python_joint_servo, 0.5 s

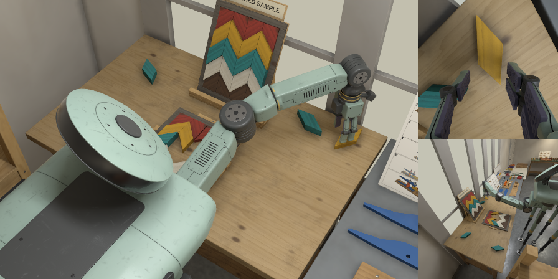R joints -7 103 87 46 83 101 -2, 870 -199 911, 0 0 -100, -62 -78 0, 55. Torso joints 587. Base. Camera -305 -559 2177, 54 40 -74, 57 -82 -3
arm.servo_j([-0.114, 1.793, 1.525, 0.806, 1.443, 1.756, -0.038])
arm.gripper.move(0.055)
torso.move(0.587)
base.move(0.000, 0.000, 0.000)

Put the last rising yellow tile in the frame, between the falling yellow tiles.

arm.servo_j([-0.114, 1.793, 1.526, 0.805, 1.444, 1.755, -0.037])
base.move(0.019, -0.018, 0.000)
